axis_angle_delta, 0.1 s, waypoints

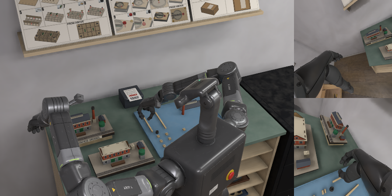R 534 -244 122, 2 6 -100, 92 38 4, 19, tips 16 32 122, 23 66 124, 6 67 124, -10 40 65, -21 39 59. L 382 395 501, 0 0 -100, -100 0 0, 96, tips 15 12 123, 21 -106 124, 4 -106 125, -13 -107 122, -28 -104 102. Base. Camera -587 888 1454, 56 -57 -60, -71 -71 1

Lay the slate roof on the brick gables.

right position: -0.1 -9.6 -0.7; rotation: -0.07 0.03 -1.00 11.9; gripper: 1.9; thumb: -0.1 -0.7 0.2; index: 0.0 0.3 0.1; middle: 0.0 0.2 0.2; ring: 0.0 0.0 0.1; little: 0.0 0.0 0.0
left position: 0.0 0.0 0.0; rotation: 0.43 -0.90 0.09 0.2
base: 0.0 0.0 0.0
